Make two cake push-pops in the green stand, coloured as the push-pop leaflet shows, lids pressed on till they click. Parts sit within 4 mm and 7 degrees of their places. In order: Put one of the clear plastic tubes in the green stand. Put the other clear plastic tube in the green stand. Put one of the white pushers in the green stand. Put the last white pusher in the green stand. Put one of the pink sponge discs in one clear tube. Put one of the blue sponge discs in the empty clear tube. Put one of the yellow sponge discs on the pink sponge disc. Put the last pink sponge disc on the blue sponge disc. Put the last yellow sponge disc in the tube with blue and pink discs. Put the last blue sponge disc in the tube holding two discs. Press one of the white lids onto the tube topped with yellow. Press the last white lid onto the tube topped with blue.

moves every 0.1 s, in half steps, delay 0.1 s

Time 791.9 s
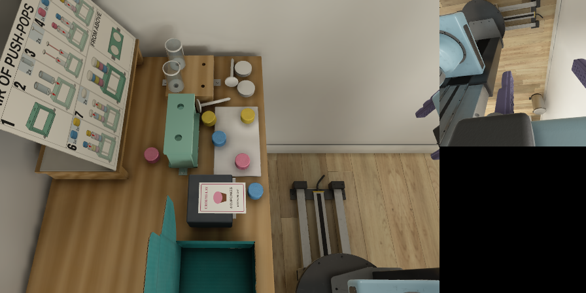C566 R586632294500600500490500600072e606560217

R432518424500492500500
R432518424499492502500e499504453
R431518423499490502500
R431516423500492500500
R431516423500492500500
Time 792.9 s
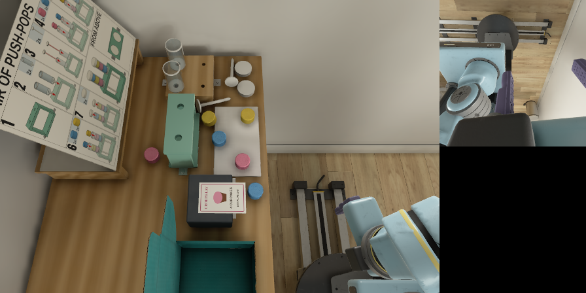C566 R549641252500600501475500597072e607562201

R446514442499494502500e493498512
R462510458499496502500
R479504476
R492502491
R498500499
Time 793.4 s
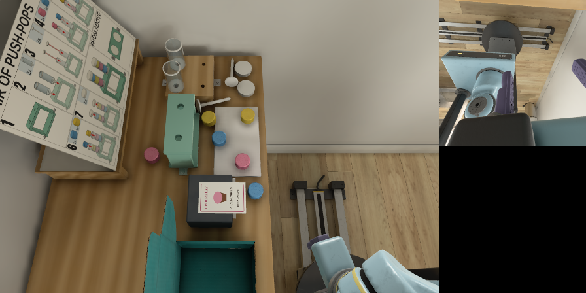C566 R541644242500600500472500596072e606562203

hold
hold
B500497499
B500490496
B500481492
B500471487
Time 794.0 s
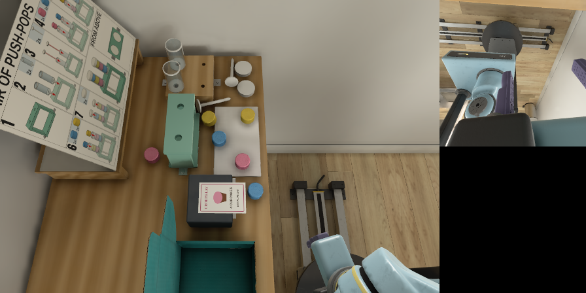C566 R541643245500600500473500596072e606562207

B501462483
B501453480
B502446477
R502500501 B503441475
B504437473
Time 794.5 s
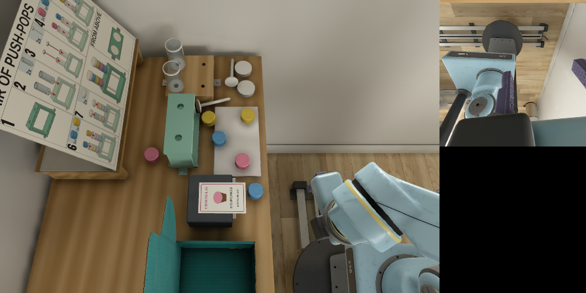C566 R543643275500600500480500598072e605562235

B506434471
B508434471
B509433471
B510435472
B511440474
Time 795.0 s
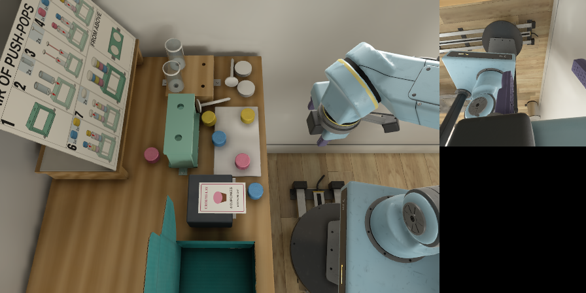C566 R546644320500600500491500600072e603562273

B511444475
B511450478
B511457481
B509466484
B506475489
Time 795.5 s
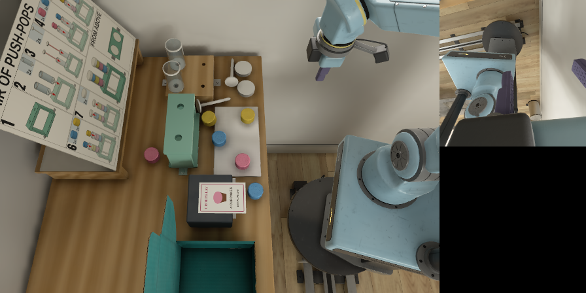C566 R550644354500600500499500600072e602562301

B505484493
B503493497
hold
hold
hold
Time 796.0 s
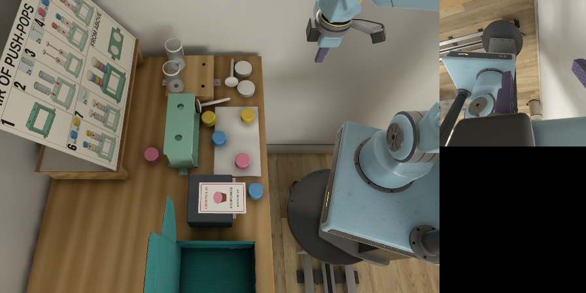C566 R551643361500600500501500600072e602562305

hold
hold
R483504502500498500487
R462510506500494500500
R439518510500490500500
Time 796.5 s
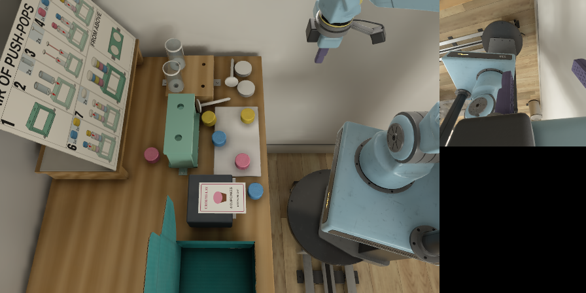C566 R548644361500600500500500600069e602561310

R422524512500486500500
R412526515500486500500
R414524516500486500500
R408524514502484501500
R402528515502482501500
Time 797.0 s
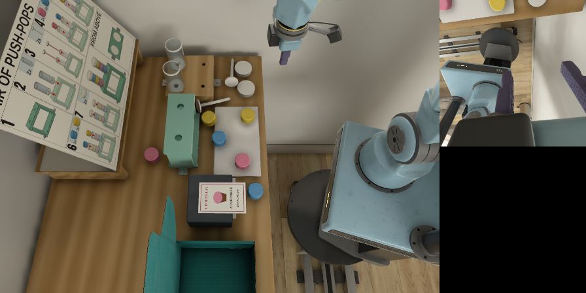C566 R527650365500600500487500599059e595564346

R398530514500482500500
R399530515500482500500
R396530515500480500500
R395530517500480500500e413562556
R395530517502480501500e413564546
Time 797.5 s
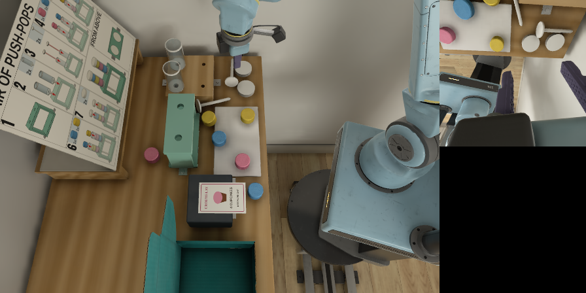C566 R499658368501600500469500595059e572579367

R398530516500482503500
R399528515500482500500
R401528516500482500500
R416524513502486501500
R439516510502490501500
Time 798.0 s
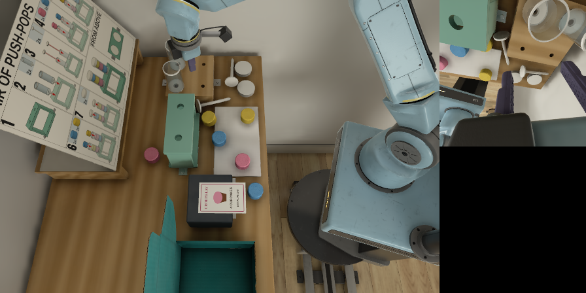C566 R472666372500600500454500589059e549596372

R461510508
R485502503
hold
R500498500500498500500
hold
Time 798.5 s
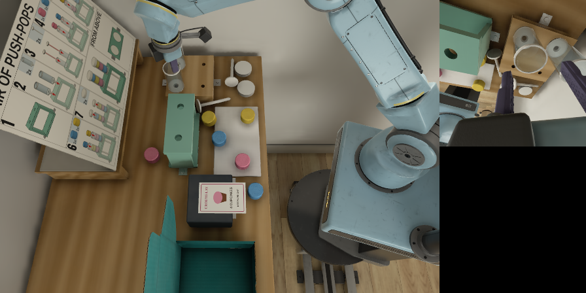C566 R465668373500600500451500587059e545600371

hold
R501514498
R501528498
R500536500
R499536502
